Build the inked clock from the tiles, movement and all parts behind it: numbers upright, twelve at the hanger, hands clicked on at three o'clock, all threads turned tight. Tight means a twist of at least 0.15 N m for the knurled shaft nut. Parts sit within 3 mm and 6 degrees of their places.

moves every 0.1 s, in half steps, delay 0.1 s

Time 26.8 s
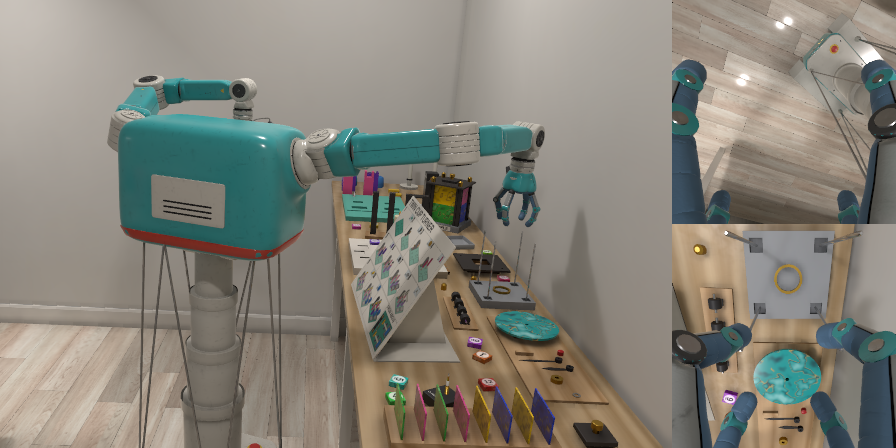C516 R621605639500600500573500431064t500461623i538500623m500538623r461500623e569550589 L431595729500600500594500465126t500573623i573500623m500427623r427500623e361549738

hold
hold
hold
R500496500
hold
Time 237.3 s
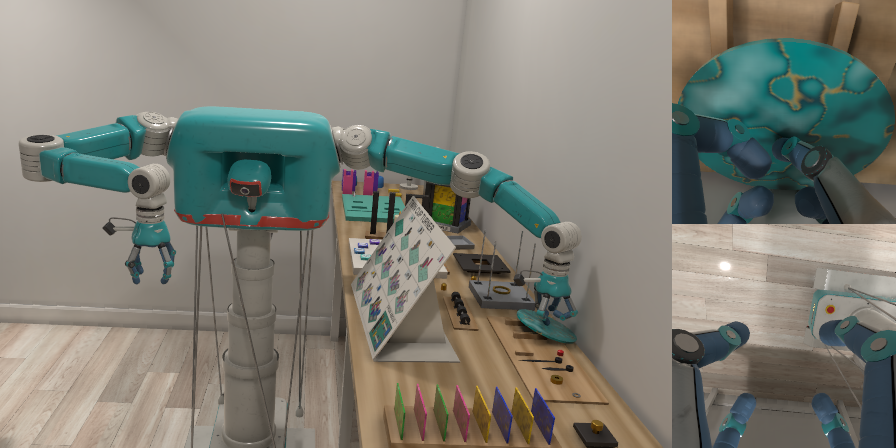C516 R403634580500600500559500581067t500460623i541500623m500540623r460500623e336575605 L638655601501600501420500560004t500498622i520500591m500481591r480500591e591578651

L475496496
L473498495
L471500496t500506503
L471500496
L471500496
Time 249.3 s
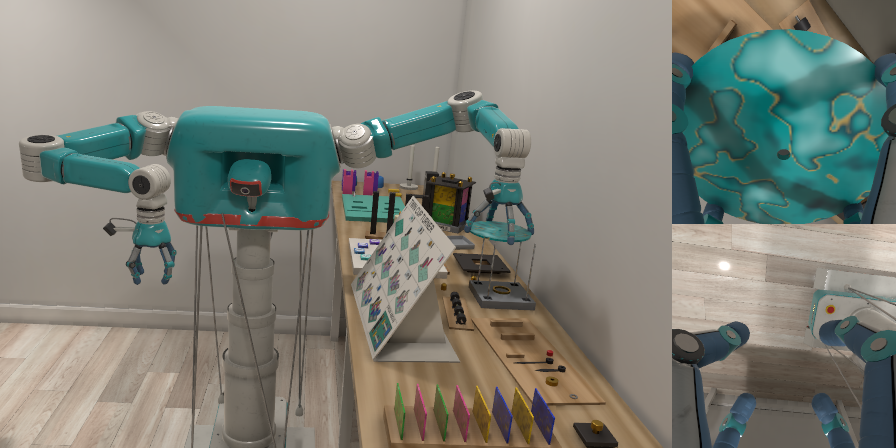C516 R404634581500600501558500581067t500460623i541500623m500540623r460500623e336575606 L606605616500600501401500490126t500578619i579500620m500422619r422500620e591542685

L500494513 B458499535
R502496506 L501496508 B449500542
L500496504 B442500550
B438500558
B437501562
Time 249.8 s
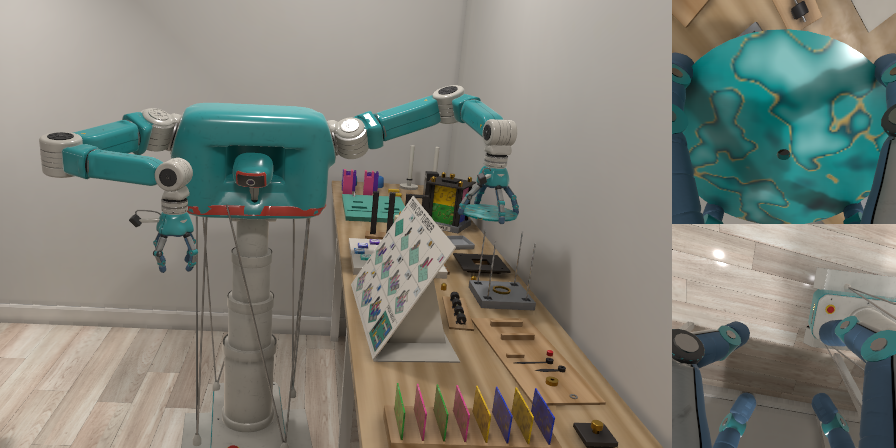C516 R414634606500600500547500588067t500460623i541500623m500540623r460500623e343575621 L609604668500600500403500476126t500578619i579500620m500422619r422500620e584542735

B439501564
L500498500t500485505i458499508m500533508r541499508 B444501566
Li457499508r541499508 B451501562
L499498498i457499508r541499508 B462502554
L500498494i458499508r541499508 B473503546
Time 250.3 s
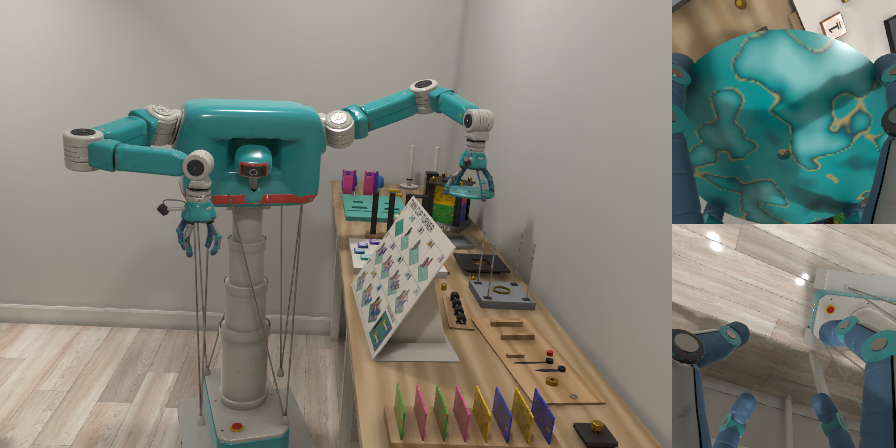C516 R421634630500600500534500594067t500460623i541500623m500540623r460500623e350575635 L606604719500600500407500463126t500578619i578500620m500422619r422500620e573542781

Li458499508r541499508 B486502535
L500498496i458499508r541499508
Li458499508r541499508
R497498497 L500498494t500485505i458499508r541499508
Li458499508r541499508
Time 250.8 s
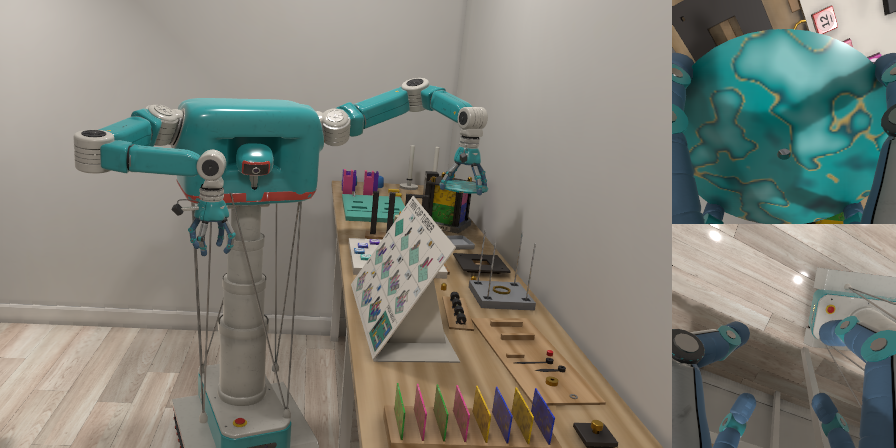C516 R427634632500600500528500596067t500460623i541500623m500540623r460500623e355575634 L606605731500600500409500458126t500578619i578500620m500422619r422500620e569542793

Li458499508r541499508
Li458499508r541499508
Li458499508r541499508
Li458499508r541499508
hold
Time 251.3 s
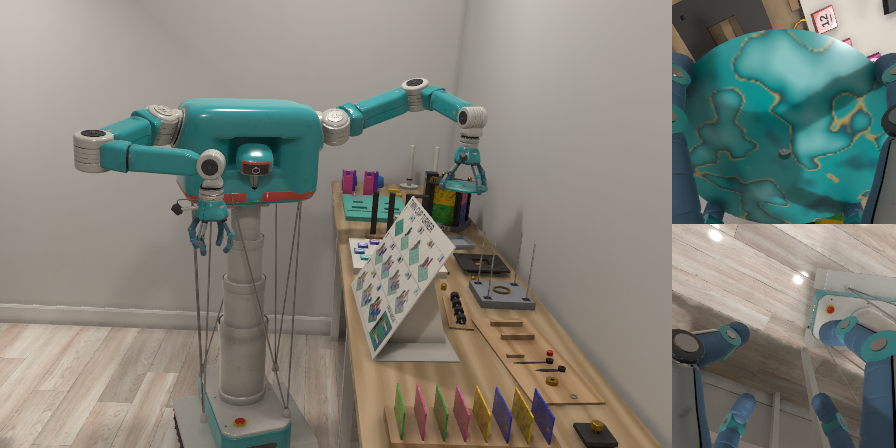C516 R426634632500600500528500596067t500460623i541500623m500540623r460500623e355575634 L606605731500600500409500458126t500578619i578500620m500422619r422500620e569542793

B500500500
L486506497500502500500
L464518490500506500500
L438534482500512500500
L414550476500516500500
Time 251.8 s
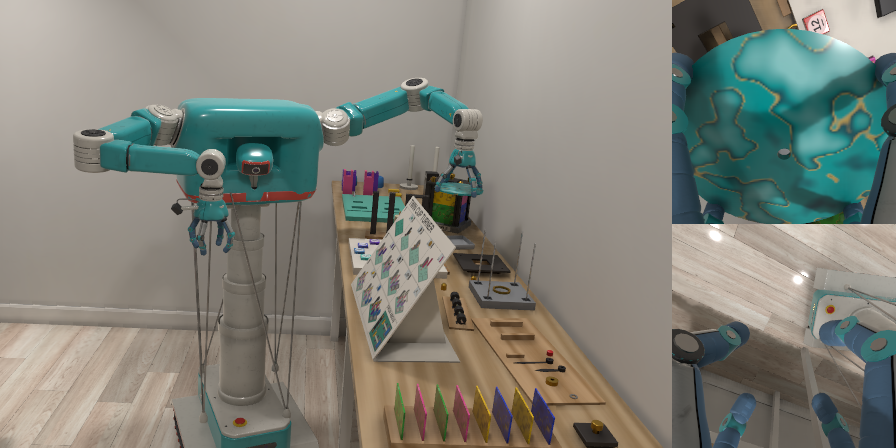C516 R426634632500600500528500596067t500460623i541500623m500540623r460500623e355575634 L601608730500600501408500460126t500578619i578500620m500422619r422500620e569542793

L402556472498518501500
L397558470498518501500
L399558469498518501500
L400560471500518500500
L400560471500518500500
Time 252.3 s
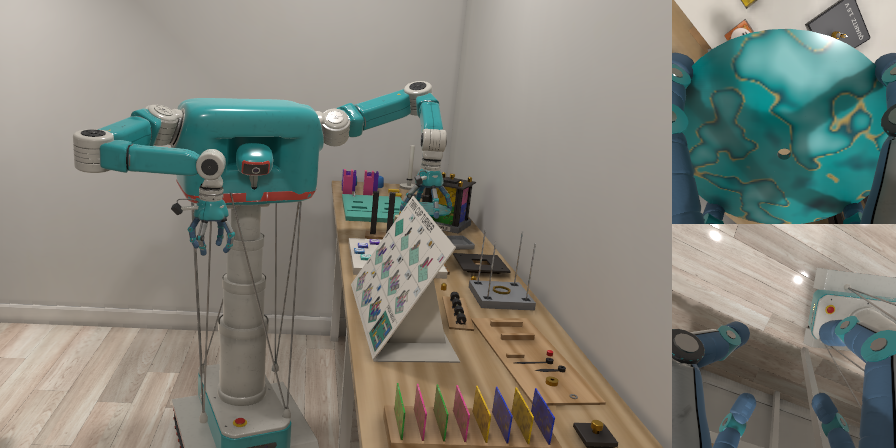C516 R426634632500600500528500596067t500460623i541500623m500540623r460500623e355575634 L575624722500600500403500476126t500578619i578500620m500422619r422500620e571545790

L402558472498518501500
L426554478498512501500
L457552488498506501500
L484536497501504502500
L496512501
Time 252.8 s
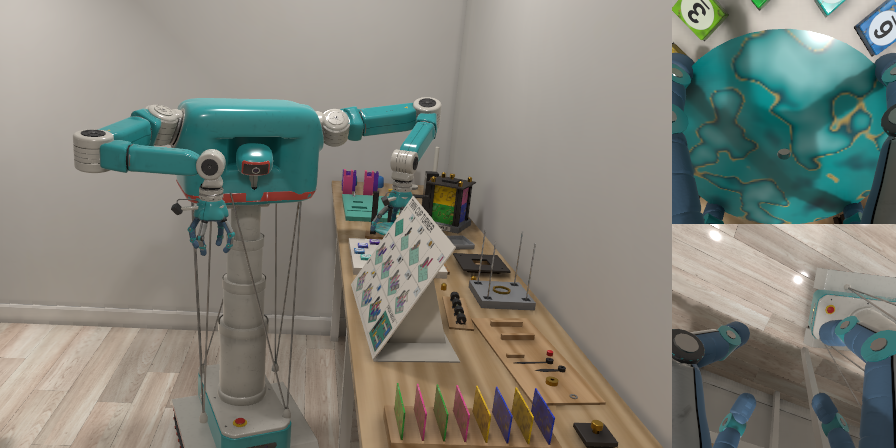C516 R427634632500600500528500596067t500460623i541500623m500540623r460500623e355575634 L556641716500600500401500488126t500578619i578500620m500422619r422500620e578558778

L501498502500500500500i457499507m501532507r541499507
hold
hold
hold
L500506500
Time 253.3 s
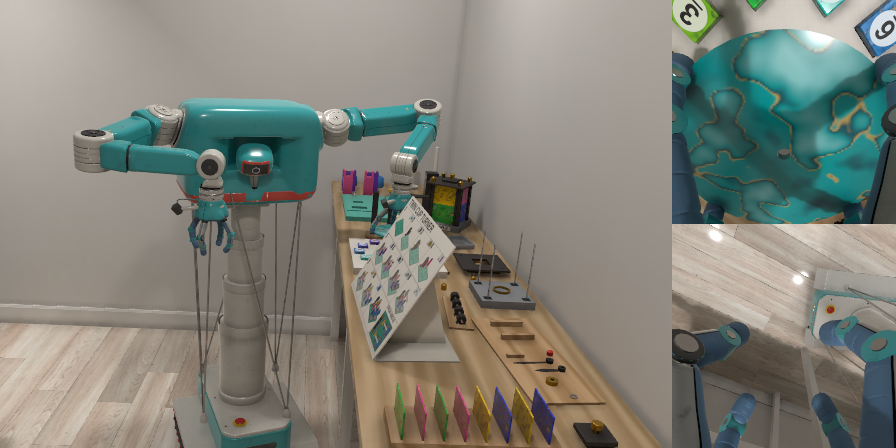C516 R426634632500600500528500596067t500460623i541500623m500540623r460500623e355575634 L556641716500600500401500488126t500578619i578500620m500422619r422500620e578558778

L499514498
L499518498
L498518501
L498518501e502506489
L498516501
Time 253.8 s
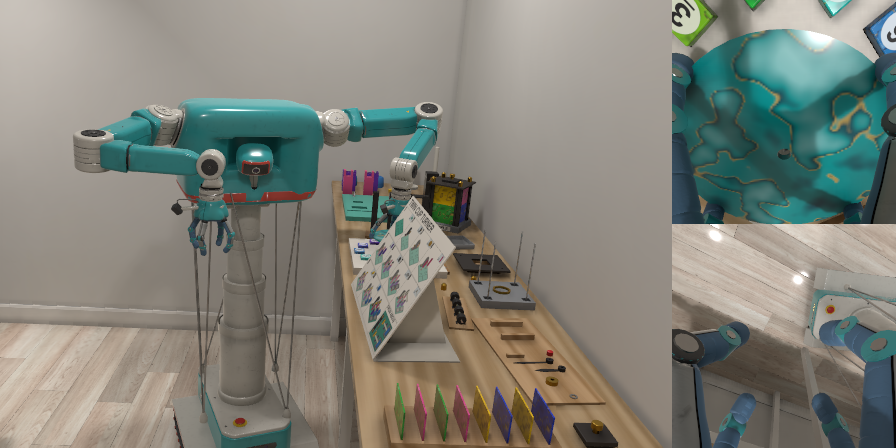C516 R426634632500600500528500596067t500460623i541500623m500540623r460500623e355575634 L556646715500600500401500488126t500578619i578500620m500422619r422500620e579561776

L500508500
hold
hold
hold
L501498502
